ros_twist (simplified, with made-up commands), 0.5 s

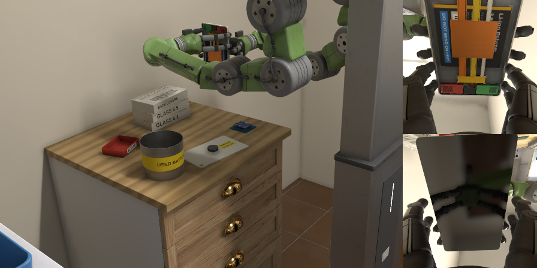R 506 -49 1154, 8 100 -2, -100 8 3, 126, tips 19 -80 143, 18 80 143, -18 80 143, -18 -79 143. L 507 -39 1212, -9 -100 -3, 100 -8 -1, 118, tips 18 68 148, 18 -66 147, -18 -67 147, -18 68 147. Base. Camera -632 1231 1628, 63 -65 -41, -74 -67 -6

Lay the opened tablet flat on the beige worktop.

right_twist: {linear: {x: -0.008, y: -0.061, z: -0.058}, angular: {x: -0.31, y: 0.03, z: 0.00}}
right_gripper: {position: 0.126}
right_thumb: {thumb_x: 0.000, thumb_y: 0.000, thumb_z: 0.000}
right_index: {index_x: 0.000, index_y: 0.000, index_z: 0.000}
right_middle: {middle_x: 0.000, middle_y: 0.000, middle_z: 0.000}
right_ring: {ring_x: 0.000, ring_y: 0.000, ring_z: 0.000}
left_twist: {linear: {x: -0.003, y: 0.057, z: -0.064}, angular: {x: 0.41, y: -0.05, z: 0.00}}
left_gripper: {position: 0.104}
left_thumb: {thumb_x: 0.000, thumb_y: 0.000, thumb_z: 0.000}
left_index: {index_x: 0.000, index_y: 0.000, index_z: 0.000}
left_middle: {middle_x: 0.000, middle_y: 0.000, middle_z: 0.000}
left_ring: {ring_x: 0.000, ring_y: 0.000, ring_z: 0.000}
cmd_vel: {linear: {x: 0.000, y: 0.000}, angular: {z: 0.000}}
